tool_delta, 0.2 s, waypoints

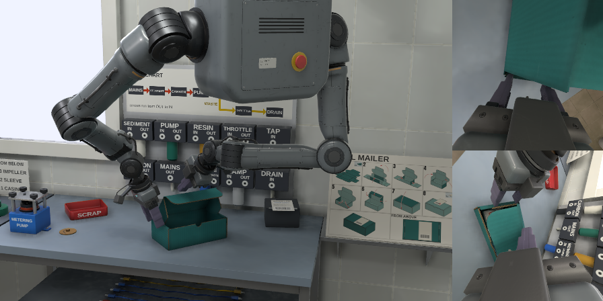R -133 543 1795, -53 69 49, -36 -71 61, 0. L -225 649 1781, 30 94 18, 51 1 -86, 60. Base. Camera 731, 0 23 97, 100 -1 0

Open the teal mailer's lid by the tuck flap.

R507472473491500498500 L497502506499499500501 B500500500
